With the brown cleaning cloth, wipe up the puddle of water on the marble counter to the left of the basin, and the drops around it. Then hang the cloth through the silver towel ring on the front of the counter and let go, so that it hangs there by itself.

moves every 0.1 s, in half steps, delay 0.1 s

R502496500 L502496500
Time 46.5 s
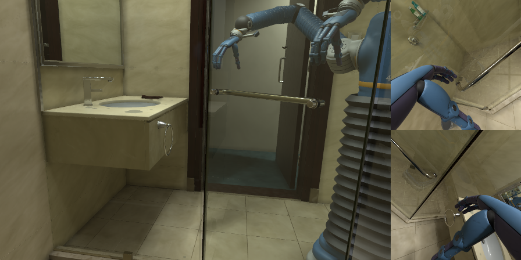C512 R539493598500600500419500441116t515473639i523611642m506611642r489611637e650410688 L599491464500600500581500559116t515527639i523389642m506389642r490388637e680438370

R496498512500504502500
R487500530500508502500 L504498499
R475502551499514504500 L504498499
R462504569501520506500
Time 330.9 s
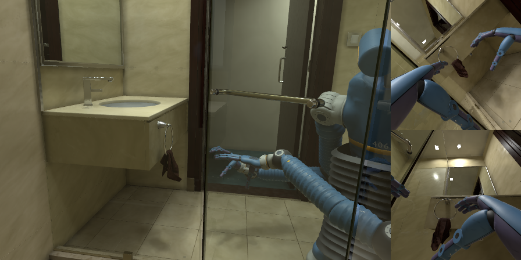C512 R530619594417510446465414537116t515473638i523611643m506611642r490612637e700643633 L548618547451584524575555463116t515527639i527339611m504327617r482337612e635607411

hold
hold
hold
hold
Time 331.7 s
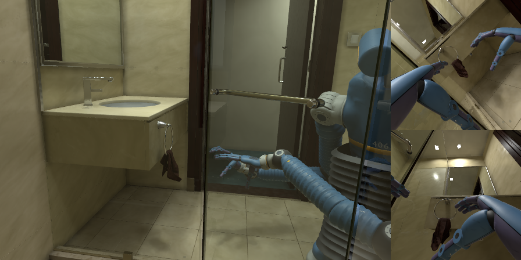C512 R530619594417510446465414537116t515473638i523611643m506611642r490612637e700643633 L548618547451584524575555463116t515527639i527339611m504327617r482337612e635607411

Re491486527
Re489480539
Re489476543
Re487474542
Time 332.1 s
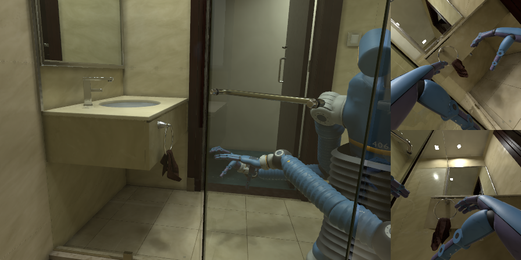C512 R530619594417510446465414537116t515473638i523611643m506611642r490612637e699640638 L548618547451584524575555463116t515527639i527339611m504327617r482337612e635607411

Re487470544
Re484468548
Re481466552
Re479464553
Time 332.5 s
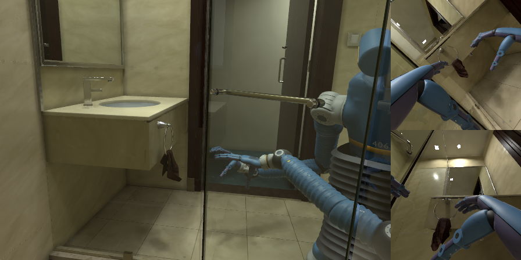C512 R530619594417510446465414537116t515473638i523611643m506611642r490612637e697632650 L548618547451584524575555463116t515527639i527339611m504327617r482337612e635607411

Re475458555
Re470454558
Re465448561
R496500499t500508503i500497500m500497501r500497500e466462547
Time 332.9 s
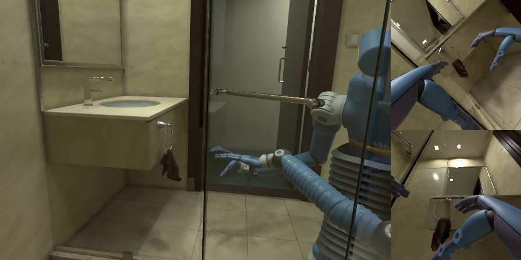C512 R530619594417510446465414537116t515473638i523611643m506611642r490612637e693625659 L548618547451584524575555463116t515527639i527339611m504327617r482337612e635607411

R483502495492502497500t500511503i500494500m500493501r500493500e472502508
R469508493485504493500t500514502i500491499m500490500r500490500
R453512490479508490500t500510503i500490499m500489499r500489500
R443516489476510488500t500512501i500490500m500489500r500490500
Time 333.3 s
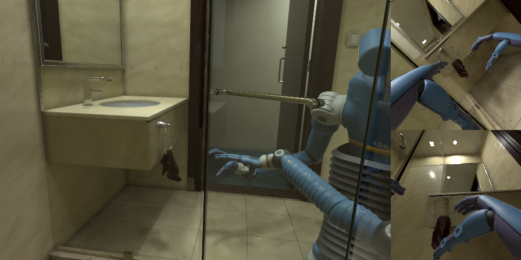C512 R523621593415509448463420547099t515486642i523601642m506600642r490601637e686628658 L548618547451584524575555463116t515527639i527339611m504327617r482337612e635607411

R439518488472510485500i500490500m500490500r500490500
R437518488472512485500i500489500m500489500r500489500e469598381
R435518487472512485500i500495500m500495500r500495500e464592376
R435518487470512487500t500497499i500495500m500496500r500495500e455574391
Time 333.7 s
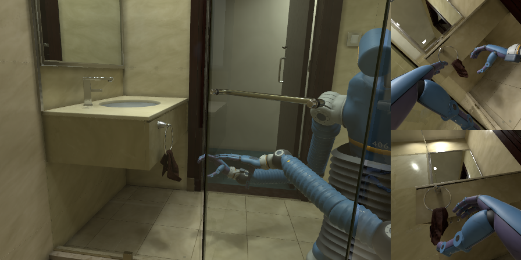C512 R509626590412507453460436565080t515493644i523589642m506588642r490589637e680648635 L548618547451584524575555463116t515527639i527339611m504327617r482337612e635607411

R436516485470512487500t500500497e446556412
R434514481474510486500t500504498e437538439
R429512478482508489500
R427506476489506494500t500501501i500499500m500499500
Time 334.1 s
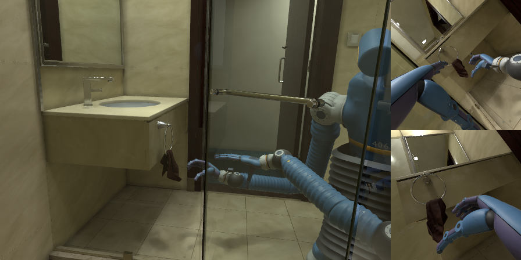C512 R496630587410507457459452578078t515494641i523586642m506587642r490587637e671656622 L548618547451584524575555463116t515527639i527339611m504327617r482337612e635607411

R431504474492506497500t500505502i500496500m500498500
R439500474494504497500t500502500i500500501m500499500
R449496477496504497500i500501500
R462496484m500501500
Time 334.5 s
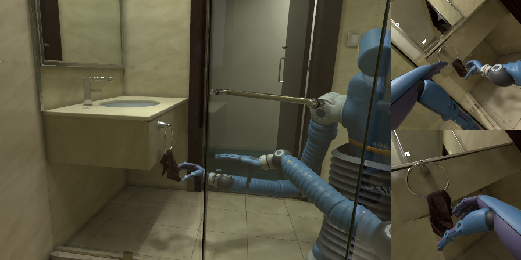C512 R481631582409506460461457582073t515497642i523585643m506585642r490587637e655659617 L548618547451584524575555463116t515527639i527339611m504327617r482337612e635607411

R473498489498502498500
R485496493
R494494497
hold
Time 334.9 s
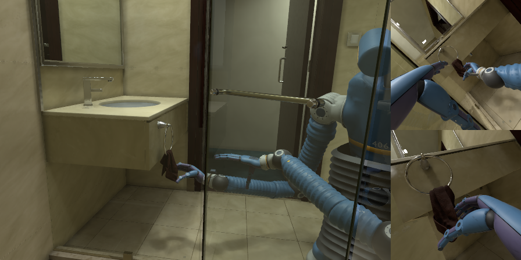C512 R476631580408507461461459583073t515498642i523586642m506586642r490587637e648659615 L548618547451584524575555463116t515527639i527339611m504327617r482337612e635607411

hold
hold
hold
hold
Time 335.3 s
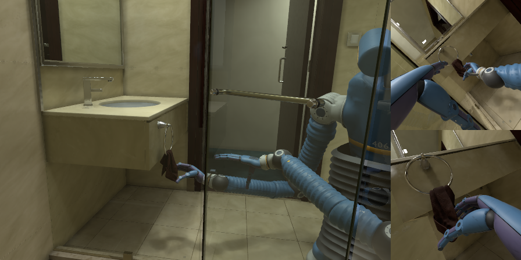C512 R476632580408507461461459583073t515498642i523586642m506586642r490587637e648659615 L548618547451584524575555463116t515527639i527339611m504327617r482337612e635607411

Rt500501500i500499500m500499500r500499500
Rt500505501i500495500m500495500r500496500
Rr500495500
Rt500505501i500495500m500495500r500495500
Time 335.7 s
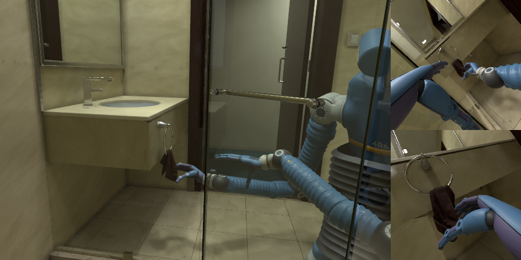C512 R476632580408507461461459583068t515500643i523583642m506583642r490584637e648659615 L548618547451584524575555463116t515527639i527339611m504327617r482337612e635607411

Rt500505501i500495500m500495500r500495500
Ri500495500m500495500r500495500
Rt499504500i500495500m500495500r500495500
Rt499504500i500495500m500495500r499495500
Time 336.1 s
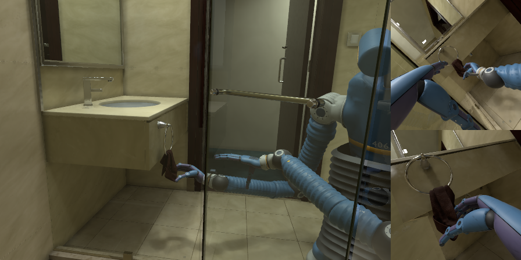C512 R476632580408507461461459583056t515506644i523577642m506577642r490578637e648659615 L548618547451584524575555463116t515527639i527339611m504327617r482337612e635607411

Rt500504500i500495500m500495500r499495500
Rt500505500i500495500m500495500r500495500
Rt500505500i500495500m500495500r500495500
Rt500505500i500495500m500495500r500495500
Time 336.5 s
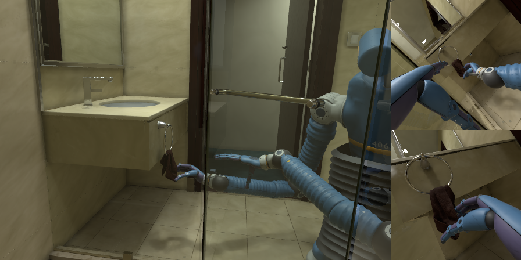C512 R476632580408507461461459583042t515513644i523570642m506570642r489571637e648659615 L548618547451584524575555463116t515527639i527339611m504327617r482337612e635607411

Rt500505500i500495500m500495500r500495500
Rt500505500i500495500m500495500r500495500
Rt500505500i500495500m500495500r500495500
Rt500505500i500495500m500495500r500495500
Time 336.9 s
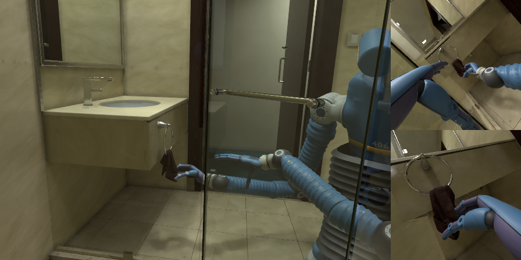C512 R476632580408507461461459583030t515519644i523564642m506564642r489565637e648659615 L548618547451584524575555463116t515527639i527339611m504327617r482337612e635607411

Rt500505500i500495500m500495500r500495500
Rt500505500i500495500m500495500r500495500
Rt500505500i500495500m500495500r500495500
Rt500505500i500495500m500495500r500495500
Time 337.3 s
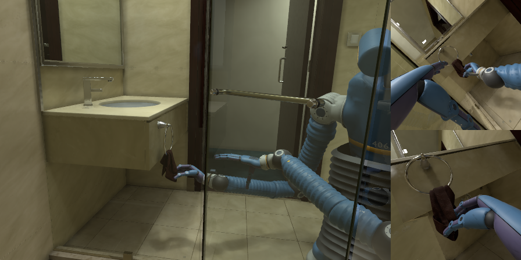C512 R476632580408507461461459583016t515526644i523557642m506557642r489558637e648659615 L548618547451584524575555463116t515527639i527339611m504327617r482337612e635607411

Rt500504500i500495500m500495500r500495500
Rt500504500i500495500m500495500r500495500
Rt500504500i500495500m500495500r500495500
Rt500504499i500495500m500495500r500495500
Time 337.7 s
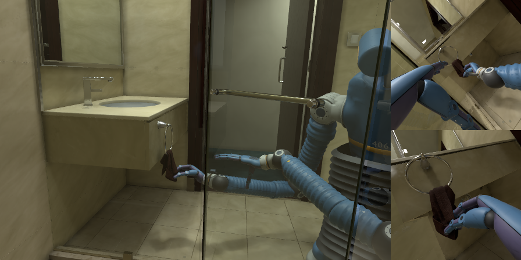C512 R476632580408507461461459583007t515530644i523552643m506552642r489553637e648659615 L548618547451584524575555463116t515527639i527339611m504327617r482337612e635607411

Ri500494500m500495500r500495500
Rt500504499i500494499m500495499r500495500
Rt500505499i500493499m500494499r500495500
Rt500501500i499493499r500495500
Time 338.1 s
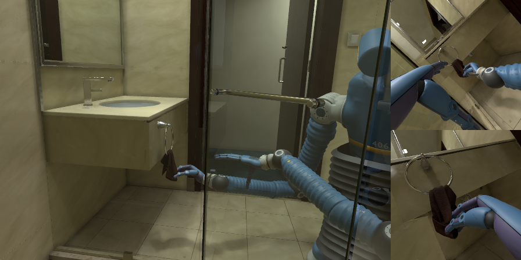C512 R476632580408507461461459583001t515532644i524548643m506547643r489546637e648659615 L548618547451584524575555463116t515527639i527339611m504327617r482337612e635607411

Ri499497499m500497499r500496500
Rt500508500i498494497m500497498
Rt501517498i497492495m500496497
Rt501523497i496488494m500494496
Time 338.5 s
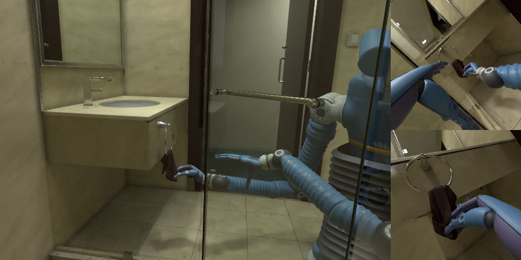C512 R476632580408507461461459583000t515531644i524546643m506546643r489542637e648659615 L548618547451584524575555463116t515527639i527339611m504327617r482337612e635607411

hold
hold
hold
hold
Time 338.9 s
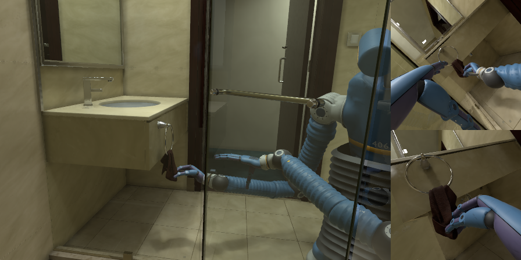C512 R476632580408507461461459583000t515533644i523546643m506547643r489542637e648659615 L548618547451584524575555463116t515527639i527339611m504327617r482337612e635607411

hold
Re489490529
Re480476558
R500496500e477468567
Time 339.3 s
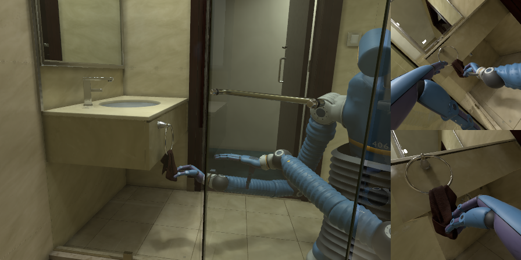C512 R476632580408507461462459583000t515533644i523546643m506547643r489542637e646657622 L548619547451584524575555463116t515527639i527339611m504327617r482337612e635607411

R500494498e475464565
Re473462566
Re471460564
Re467458561
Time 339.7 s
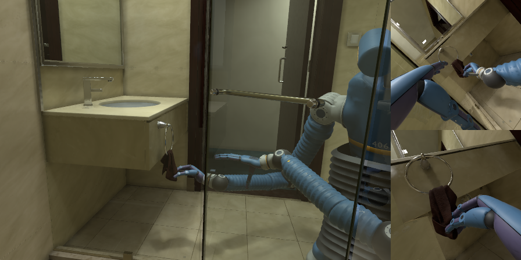C512 R476632580408507461462459583000t515533644i523546643m506547643r489542637e643651632 L548618547451584524575555463116t515527639i527339611m504327617r482337612e635607411

Re466454559
Re464452557
Re461452554
Re459450552
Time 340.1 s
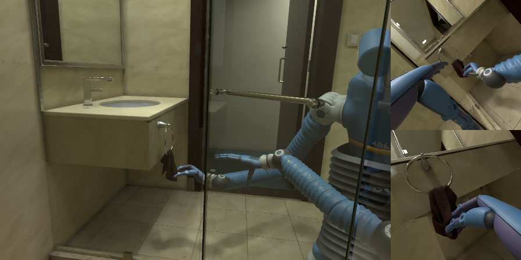C512 R476631580408507461462459583000t515533644i523546643m506547643r489542637e636641646 L548618547451584524575555463116t515527639i527339611m504327617r482337612e635607411

Re458448548
Re456446543
Re455446541
Re453446539
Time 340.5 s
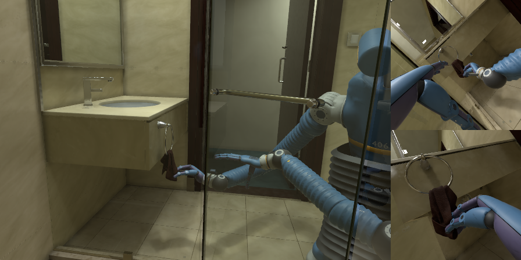C512 R476631580408507461462459583000t515533644i523546643m506547643r489542637e628630657 L548618547451584524575555463116t515527639i527339611m504327617r482337612e635607411

Re452444535
Re452444531
Re451444526
Re452444522
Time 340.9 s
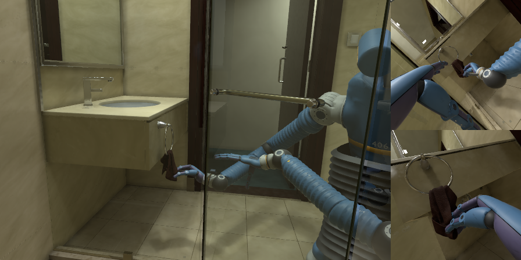C512 R476631580408507461462459583000t515533644i523546643m506547643r489542637e618617665 L548618547451584524575555463116t515527639i527339611m504327617r482337612e635607411

Re450442518
Re449444514
Re449446512
Re450448508
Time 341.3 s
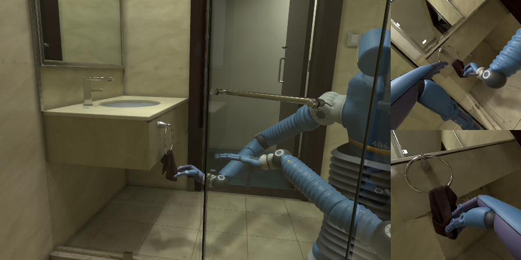C512 R476632580408507461462459583000t515533644i523546643m506547643r489542637e608604670 L548618547451584524575555463116t515527639i527339611m504327617r482337612e635607411

Re451448504
Re453450500
Re456454499
Re456456495
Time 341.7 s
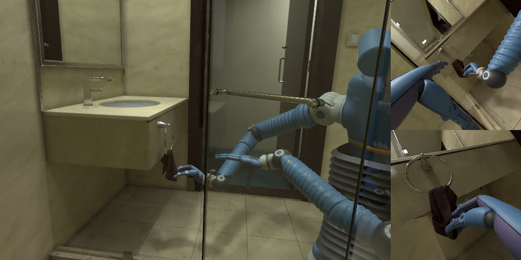C512 R476632580408507461462459583000t515533644i523546643m506547643r489542637e598592672 L548618547451584524575555463116t515527639i527339611m504327617r482337612e635607411

Re461460493
Re463464492
Re467470490
Re471474491
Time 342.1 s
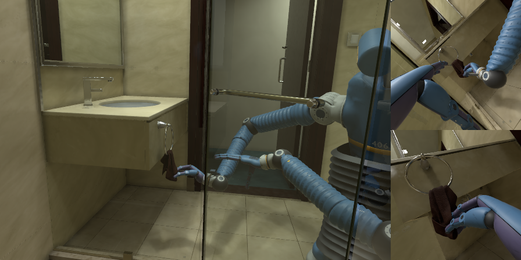C512 R476632580408507461462459583000t515533644i523546643m506547643r489542637e589581672 L548618547451584524575555463116t515527639i527339611m504327617r482337612e635607411

Re471476489
Re475480490
Re477482490
Re480486488
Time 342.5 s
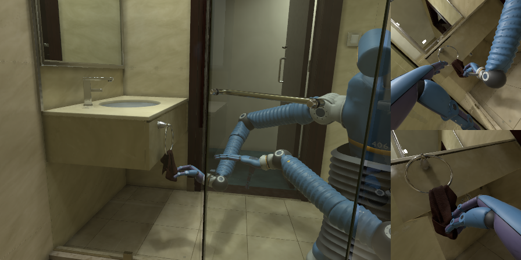C512 R476631580408507461462459583000t515533644i523546643m506547643r489542637e581572670 L548618547451584524575555463116t515527639i527339611m504327617r482337612e635607411

Re482488489
Re484490489
Re485492491
Re485492491
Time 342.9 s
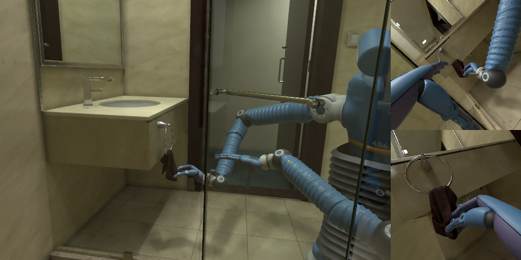C512 R476631580408507461461459583000t515533644i523546643m506547643r489542637e578568668 L548618547451584524575555463116t515527639i527339611m504327617r482337612e635607411

Re486494489
Re488496490
R502496500e489496492
Re489498492
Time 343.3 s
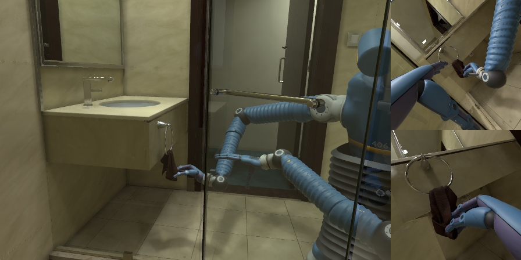C512 R476631580408507461461459583000t515533644i523546643m506547643r489542637e575565667 L548618547451584524575555463116t515527639i527339611m504327617r482337612e635607411

Re489496492
R511492506504502503500
R526488512510502504500
R545488524515504505500
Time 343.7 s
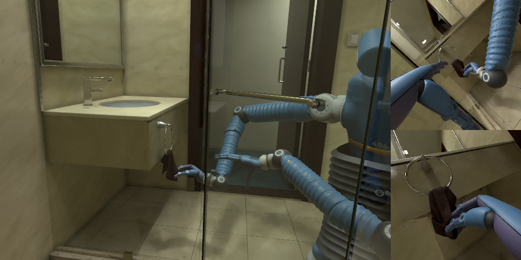C512 R477631581408507462463457582000t515533644i523546643m506547643r489542637e573562666 L548618547451584524575555463116t515527639i527339611m504327617r482337612e635607411

R560482532521506510500
R573476538527508511500
R578468541531510511500
R572458540533510512500
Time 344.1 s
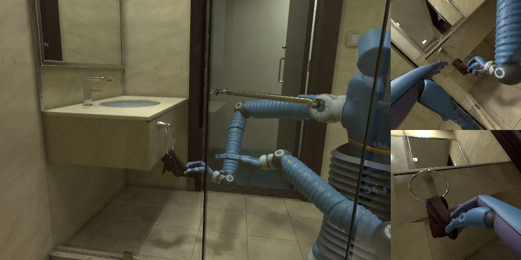C512 R492627590405508468470439574000t515533644i523546643m506547643r489542637e575552670 L548618547451584524575555463116t515527639i527339611m504327617r482337612e635607411

R561450538535508512500
R545436534535508512500
R536428530535508510500
R532424528535508508500
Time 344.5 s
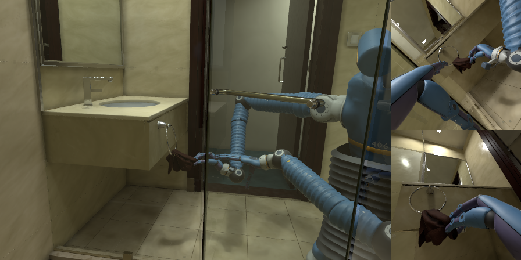C512 R502617597403508475479422559000t515533644i523546643m506547643r489542637e576541671 L548618547451584524575555463116t515527639i527339611m504327617r482337612e635607411

R530420525535508508500
R526420525533508510500e512422502
R521418522533508510500e516426501
R517414517531508507500
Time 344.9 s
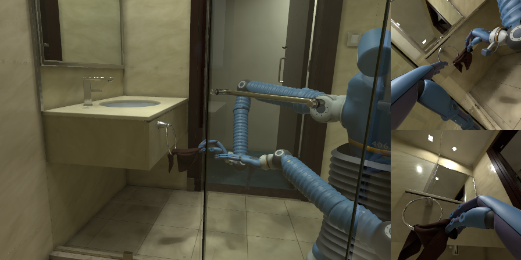C512 R508601603402508483486409539000t515533644i523547643m506547643r489542637e578522672 L548618547451584524575555463116t515527639i527339611m504327617r482337612e635607411

R514408514529506507500
R508400512523506506500e528410492
R503392507516504503500
R498388502512504502500
